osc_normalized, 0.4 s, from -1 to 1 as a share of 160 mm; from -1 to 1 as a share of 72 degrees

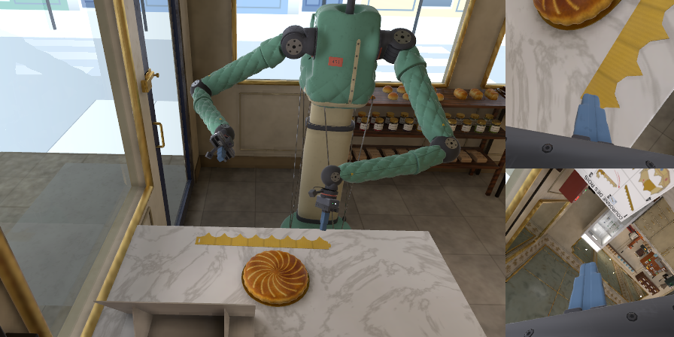R 758 -487 354, 99 12 7, 0 53 -85, 0. L 782 -77 77, 52 -9 -85, -81 -38 -46, 0. Base. Camera 1921 -240 1083, -83 -9 -55, -12 99 1

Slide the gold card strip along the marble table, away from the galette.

[0.184, -0.060, -0.585, -0.137, 0.177, 0.005, 1.00, 0.064, 0.006, -0.070, 0.084, -0.075, -0.047, 1.00, 0.000, 0.000, 0.000]
